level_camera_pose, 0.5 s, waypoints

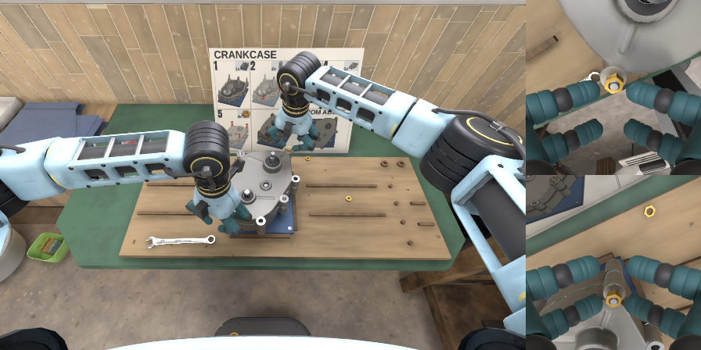R 77 495 444, 3 100 7, 91 0 -41, 18, tips 19 -17 109, 19 17 109, -19 17 109, -19 -17 109. L -92 495 218, -4 100 -7, 87 0 -50, 18, tips 19 17 109, 19 -17 109, -19 -16 109, -19 16 109. Base. Head 0 55. Camera 605, 0 82 57, 100 0 0
R519624361503600507591500459018t500500500i500500500m500500500r500500500 L477624305496600493587500450018t500500500i500500500m500500500r500500500 B500500500 E500500

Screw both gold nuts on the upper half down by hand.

R516625361497600508595500531018r500500501 L481626304502600492598500522018i500500499m500501500
